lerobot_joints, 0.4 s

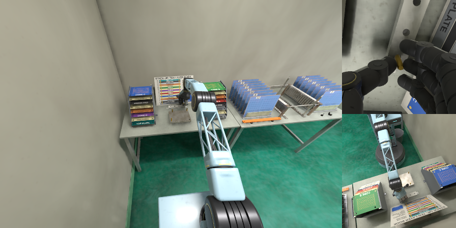R joints 5 74 4 37 -1 58 -20, 1046 -52 57, 18 5 -98, 95 26 19, 8, tips 0 -16 176, 30 9 177, 0 16 178, -30 9 177. Torso joints 500. Base. Head -6 43. Camera 23 194 877, 73 -8 -68, -11 -99 0
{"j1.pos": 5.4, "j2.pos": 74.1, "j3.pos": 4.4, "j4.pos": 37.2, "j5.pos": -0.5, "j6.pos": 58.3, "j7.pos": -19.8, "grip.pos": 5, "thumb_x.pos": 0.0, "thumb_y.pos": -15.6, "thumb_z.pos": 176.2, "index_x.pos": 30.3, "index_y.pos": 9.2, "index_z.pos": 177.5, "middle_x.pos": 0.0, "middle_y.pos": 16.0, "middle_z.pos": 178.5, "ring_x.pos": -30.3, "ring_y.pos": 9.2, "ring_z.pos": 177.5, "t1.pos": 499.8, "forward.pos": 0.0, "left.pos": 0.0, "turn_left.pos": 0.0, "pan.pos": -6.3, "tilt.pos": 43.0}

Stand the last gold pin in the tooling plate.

{"j1.pos": 5.4, "j2.pos": 73.8, "j3.pos": 4.4, "j4.pos": 37.3, "j5.pos": -0.5, "j6.pos": 58.5, "j7.pos": -19.8, "grip.pos": 0, "thumb_x.pos": 0.0, "thumb_y.pos": -6.9, "thumb_z.pos": 172.6, "index_x.pos": 30.3, "index_y.pos": 7.2, "index_z.pos": 176.6, "middle_x.pos": 0.0, "middle_y.pos": 10.4, "middle_z.pos": 176.5, "ring_x.pos": -30.3, "ring_y.pos": 7.2, "ring_z.pos": 176.6, "t1.pos": 499.9, "forward.pos": 0.0, "left.pos": 0.0, "turn_left.pos": 0.0, "pan.pos": -6.3, "tilt.pos": 43.1}
